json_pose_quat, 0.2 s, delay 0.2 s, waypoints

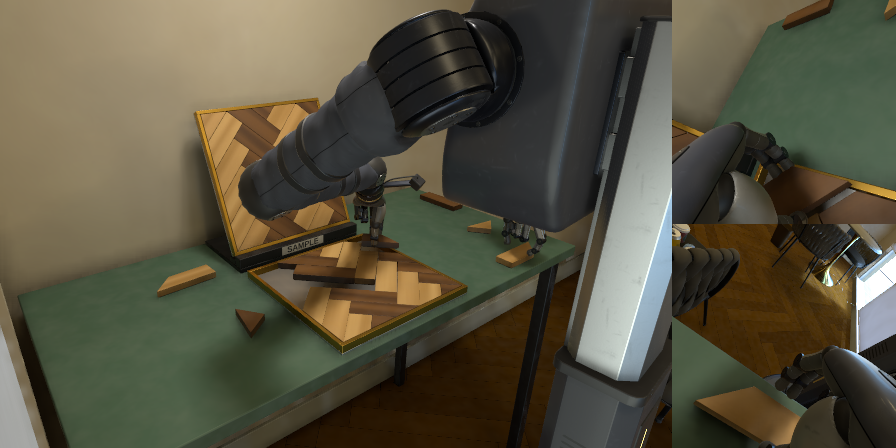R 221 -382 839, 1 0 -100, -100 9 -1, 51, tips 15 14 124, 24 80 125, 7 79 125, -10 40 66, -21 39 59. L 468 -143 848, 0 0 -100, -64 77 0, 39, tips 15 -20 124, 23 -74 125, 6 -74 125, -10 -43 56, -22 -42 51. Base. Camera -254 657 1339, 67 -63 -39, -68 -73 1
{"right": {"position": [0.221, -0.382, 0.839], "rotation": [0.001, -0.676, 0.737, -0.003], "gripper": 0.051, "thumb": [0.015, 0.014, 0.124], "index": [0.024, 0.080, 0.125], "middle": [0.007, 0.079, 0.125], "ring": [-0.010, 0.040, 0.066], "little": [-0.021, 0.039, 0.059]}, "left": {"position": [0.468, -0.143, 0.848], "rotation": [0.001, -0.343, 0.940, 0.000], "gripper": 0.039, "thumb": [0.015, -0.020, 0.124], "index": [0.023, -0.074, 0.125], "middle": [0.006, -0.074, 0.125], "ring": [-0.010, -0.043, 0.056], "little": [-0.022, -0.042, 0.051]}, "base": [0.000, 0.000, 0.000]}

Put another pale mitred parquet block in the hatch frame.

{"right": {"position": [0.222, -0.381, 0.839], "rotation": [0.001, -0.677, 0.736, -0.003], "index": [0.024, 0.079, 0.125], "little": [-0.021, 0.040, 0.059]}, "left": {"position": [0.469, -0.143, 0.848], "rotation": [0.002, -0.342, 0.940, 0.000], "gripper": 0.025, "thumb": [0.015, -0.034, 0.121], "index": [0.023, -0.067, 0.124], "middle": [0.006, -0.067, 0.123], "little": [-0.021, -0.041, 0.052]}, "base": [-0.001, 0.000, 0.000]}
